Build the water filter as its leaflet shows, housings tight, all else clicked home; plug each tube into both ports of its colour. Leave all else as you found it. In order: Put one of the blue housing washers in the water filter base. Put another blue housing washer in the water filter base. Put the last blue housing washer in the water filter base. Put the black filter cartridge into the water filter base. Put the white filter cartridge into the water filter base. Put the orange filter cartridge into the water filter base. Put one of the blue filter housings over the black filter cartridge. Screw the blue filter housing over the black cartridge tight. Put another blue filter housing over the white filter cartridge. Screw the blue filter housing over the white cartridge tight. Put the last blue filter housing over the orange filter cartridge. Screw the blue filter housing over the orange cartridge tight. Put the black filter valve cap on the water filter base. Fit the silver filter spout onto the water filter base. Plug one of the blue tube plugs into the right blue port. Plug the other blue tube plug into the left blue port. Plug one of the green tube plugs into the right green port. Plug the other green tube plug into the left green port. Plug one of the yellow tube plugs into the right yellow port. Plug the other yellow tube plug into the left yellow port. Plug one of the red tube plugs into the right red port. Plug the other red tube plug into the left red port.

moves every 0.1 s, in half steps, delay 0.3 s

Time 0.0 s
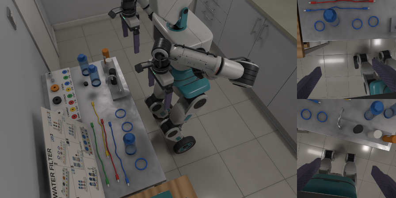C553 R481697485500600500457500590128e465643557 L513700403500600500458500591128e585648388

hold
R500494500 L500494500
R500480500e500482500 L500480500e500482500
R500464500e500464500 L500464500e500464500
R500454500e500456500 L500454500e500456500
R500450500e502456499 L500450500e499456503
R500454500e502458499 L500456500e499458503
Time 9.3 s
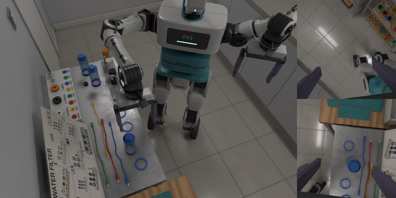C553 R492707370504599484405499470128e464653453 L612684414500600500403500526128e668633459

R498500501
hold
hold
hold
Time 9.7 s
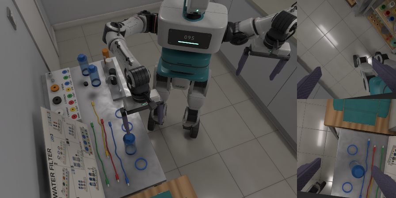C553 R497707369505599484406499467128e466653449 L615684416500600500402500522128e671632464

R493548488500500500460
R485598474500500500460
R483618468500502500460
R483614468500502500460e503554482
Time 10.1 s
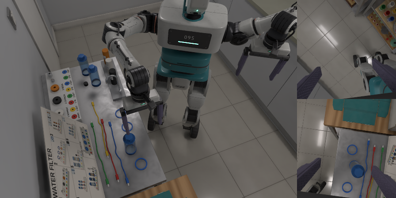C553 R496708368505598483406499467128e466653449 L615684416500600500402500522128e670632464

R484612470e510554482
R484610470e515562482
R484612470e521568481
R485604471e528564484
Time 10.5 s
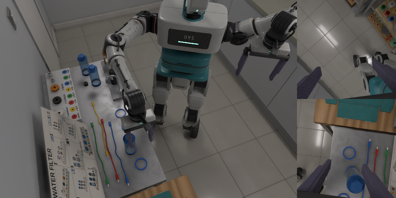C553 R493733362505599484405500468077e466664445 L615684416500600500402500522128e671632464

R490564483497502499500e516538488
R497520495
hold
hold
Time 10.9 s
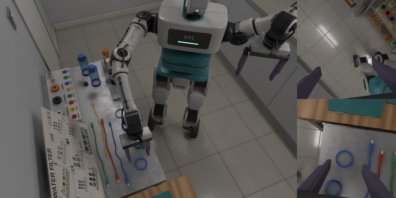C553 R490756356505599484405500468077e471679440 L615684416500600500402500522128e671632464

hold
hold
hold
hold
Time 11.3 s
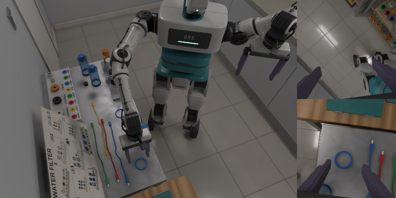C553 R489757355506598483405500468077e471680440 L615684416500600500402500522128e671632464

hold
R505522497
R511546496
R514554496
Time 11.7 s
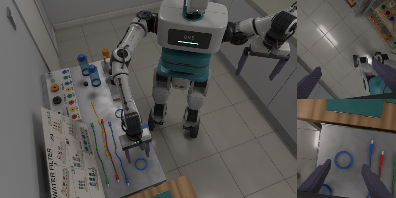C553 R489757355506598483405500468077e471680440 L615684416500600500402500522128e671632464

R511552496
R505548497
R503544498
R502530499
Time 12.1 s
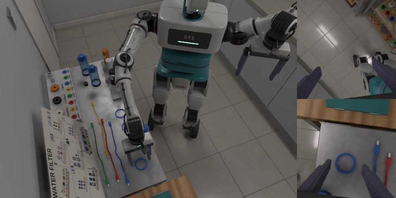C553 R492766355506598483405500468077e474685439 L615684416500600500402500522128e671632464

R500514500
R500504500
hold
R500500500
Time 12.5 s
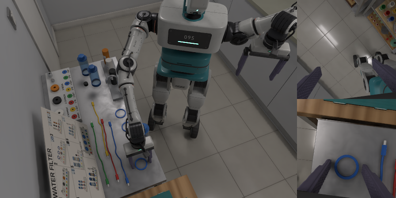C553 R492774354506598483405500468077e477691438 L615684416500600500402500522128e671632464

R500498500501500502495
hold
R500500500
hold
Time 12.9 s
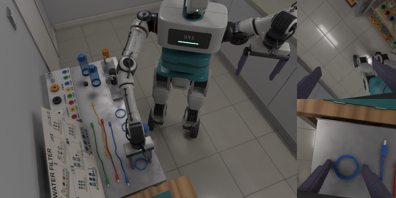C553 R492774354505598483405500468077e477691438 L615684416500600500402500522128e671632464

R500500500500500500495
R500500500
R500500500500500500495
hold
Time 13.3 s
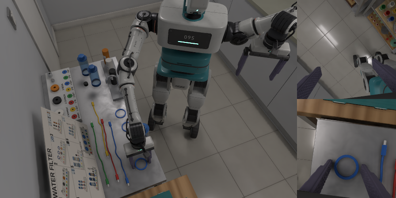C553 R492774354505599483405499468067e478691438 L615684416500600500402500522128e671632464

R500500500500500500495
hold
hold
R500500500500500500495
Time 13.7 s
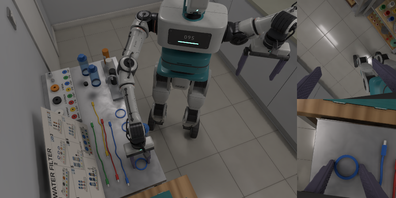C553 R492774354505599483405499468061e478691438 L615684416500600500402500522128e671632464

R500500500500500500495
R500500500500500500504
hold
R500494500
R500462500
R500424500500502500500e482450501
R500396500500504500500e487434501
R498386501502504499500
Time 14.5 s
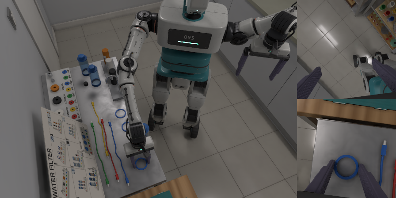C553 R492773354505599484405499468061e478691438 L615684416500600500402500522128e671632464

R494382506502504499500
R487386513502506499500
R464400530500506500500
R443422550500506500500e427442545
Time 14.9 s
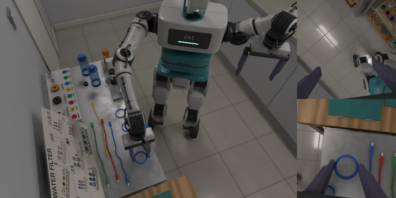C553 R492750354505598483404499471061e474678439 L615684416500600500402500522128e670632464

R426458567502506499500
R415490576502506499500
R411514578502506499500
R411524578e419500575
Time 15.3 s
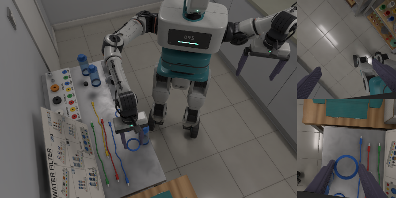C553 R483730362503598482403499476061e464665445 L615684416500600500402500522128e671632464

R413530577503504501500
R413528577
R413530577500504500500
R413530577500506500500
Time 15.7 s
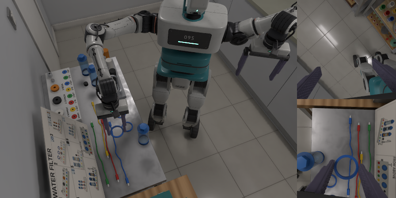C553 R463733379503598483402499479061e443663462 L615684416500600500402500522128e671632464

R413530577503506501500e459518580
R413528577503504501500e466518580
R413528577500504500500e471524580
R411530578500504500500
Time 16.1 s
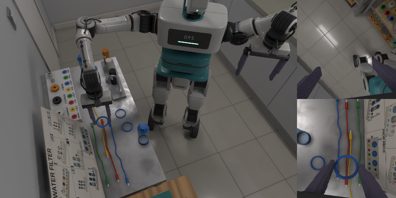C553 R444739396502598482401499483061e430668480 L615684416500600500402500522128e671632464

R412528575503504501500
R410528572503506501500
R404526566501506502500
R400526559500506500500
